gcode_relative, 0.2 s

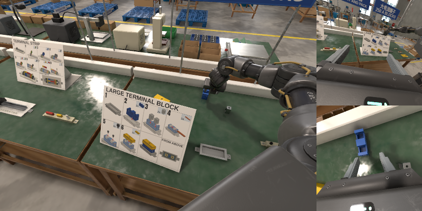R 575 -653 920, 36 -39 -85, -73 -68 0, 58. L 408 408 1172, 43 -90 -10, -90 -44 4, 110. Head -29 46. Camera 121 -39 1508, 61 -33 -72, -48 -88 0

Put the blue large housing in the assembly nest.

T1 G91 G1 X14.1 Y-3.7 Z-4.2 A-0.1 B-0.1 C-0.2 S58.5
